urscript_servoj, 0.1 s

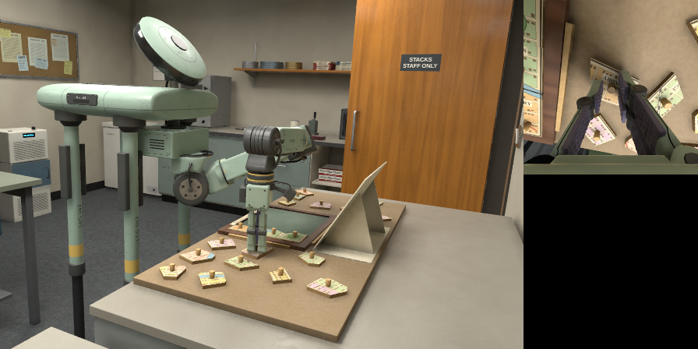R joints -31 113 73 116 62 94 -105, 561 -219 44, 0 0 -100, 27 -96 0, 21. Torso joints 600. Base. Camera 950 -1096 403, -40 90 -20, 91 41 4
servoj([-0.5352, 1.9677, 1.2772, 2.0187, 1.0886, 1.6459, -1.8393])
rq_move(210)
set_torso([0.600])
set_base([0.000, 0.000, 0.0000])

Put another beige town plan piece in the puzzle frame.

rq_move(255)
